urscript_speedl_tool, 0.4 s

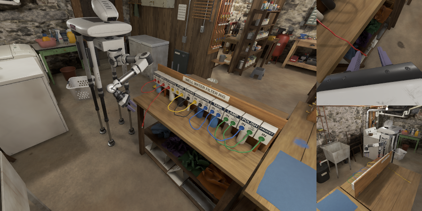R -156 682 892, 69 72 -4, -6 0 -100, 48. Base. Camera 1625, 2 59 81, 100 -4 0

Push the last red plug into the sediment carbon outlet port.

speedl(in_tool([-0.158, -0.020, 0.159, 0.93, 0.43, -0.75]), a=5)
rq_move(143)
set_base([0.000, 0.000, 0.000])
